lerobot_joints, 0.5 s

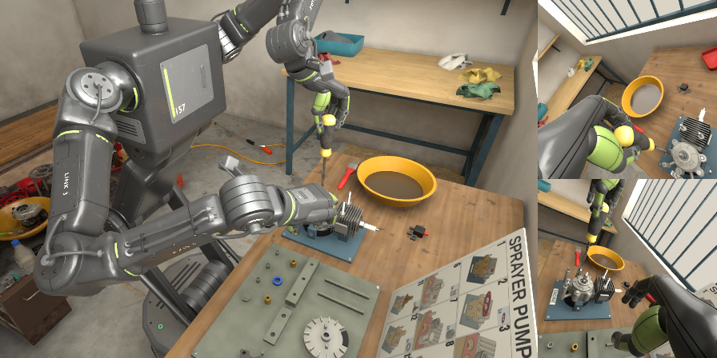R joints 44 46 -33 103 92 -68 -21, 477 -141 1013, -2 33 -94, 49 83 27, 46, tips 15 16 124, 23 77 125, 6 77 125, -10 40 66, -21 39 59. L joints 129 11 -115 107 101 -96 140, 426 75 1104, -1 0 -100, -54 -84 1, 23, tips 16 -27 124, 20 -65 125, 3 -65 126, -12 -58 122, -28 -60 109. Torso joints 451. Base. Camera 651 -596 1476, -40 70 -60, 87 48 -2
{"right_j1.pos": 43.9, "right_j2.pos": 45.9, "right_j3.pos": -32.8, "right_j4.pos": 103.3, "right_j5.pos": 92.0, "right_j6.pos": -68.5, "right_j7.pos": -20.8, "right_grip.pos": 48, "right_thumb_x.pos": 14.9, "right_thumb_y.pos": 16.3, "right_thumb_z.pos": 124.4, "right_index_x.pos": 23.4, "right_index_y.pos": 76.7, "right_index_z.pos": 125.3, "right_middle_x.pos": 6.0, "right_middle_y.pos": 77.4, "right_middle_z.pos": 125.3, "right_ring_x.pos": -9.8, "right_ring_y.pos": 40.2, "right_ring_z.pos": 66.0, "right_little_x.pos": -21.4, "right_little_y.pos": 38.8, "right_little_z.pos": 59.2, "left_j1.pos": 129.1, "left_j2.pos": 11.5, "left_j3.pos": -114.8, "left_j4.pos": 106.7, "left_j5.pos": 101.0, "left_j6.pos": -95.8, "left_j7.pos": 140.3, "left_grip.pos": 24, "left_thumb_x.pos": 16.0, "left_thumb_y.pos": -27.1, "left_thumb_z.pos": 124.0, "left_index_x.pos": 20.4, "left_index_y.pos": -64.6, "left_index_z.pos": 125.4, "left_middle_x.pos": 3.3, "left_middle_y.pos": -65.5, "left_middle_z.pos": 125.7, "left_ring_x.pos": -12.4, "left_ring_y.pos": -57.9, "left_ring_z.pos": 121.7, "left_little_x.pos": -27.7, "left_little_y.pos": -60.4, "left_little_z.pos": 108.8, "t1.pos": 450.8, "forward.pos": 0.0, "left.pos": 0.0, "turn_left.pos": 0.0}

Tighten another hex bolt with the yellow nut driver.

{"right_j1.pos": 43.9, "right_j2.pos": 45.9, "right_j3.pos": -32.8, "right_j4.pos": 103.1, "right_j5.pos": 92.0, "right_j6.pos": -68.5, "right_j7.pos": -20.9, "right_grip.pos": 48, "right_thumb_x.pos": 14.9, "right_thumb_y.pos": 16.5, "right_thumb_z.pos": 124.4, "right_index_x.pos": 22.7, "right_index_y.pos": 76.7, "right_index_z.pos": 125.2, "right_middle_x.pos": 6.0, "right_middle_y.pos": 77.4, "right_middle_z.pos": 125.2, "right_ring_x.pos": -9.8, "right_ring_y.pos": 40.2, "right_ring_z.pos": 65.8, "right_little_x.pos": -20.9, "right_little_y.pos": 38.9, "right_little_z.pos": 58.7, "left_j1.pos": 128.8, "left_j2.pos": 30.7, "left_j3.pos": -112.4, "left_j4.pos": 124.0, "left_j5.pos": 79.6, "left_j6.pos": -71.6, "left_j7.pos": 94.2, "left_grip.pos": 8, "left_thumb_x.pos": 19.0, "left_thumb_y.pos": -66.3, "left_thumb_z.pos": 105.9, "left_index_x.pos": 20.0, "left_index_y.pos": -40.2, "left_index_z.pos": 115.4, "left_middle_x.pos": 4.3, "left_middle_y.pos": -51.1, "left_middle_z.pos": 120.3, "left_ring_x.pos": -12.4, "left_ring_y.pos": -58.6, "left_ring_z.pos": 121.7, "left_little_x.pos": -27.6, "left_little_y.pos": -60.4, "left_little_z.pos": 108.9, "t1.pos": 450.8, "forward.pos": 0.0, "left.pos": 0.0, "turn_left.pos": 0.0}
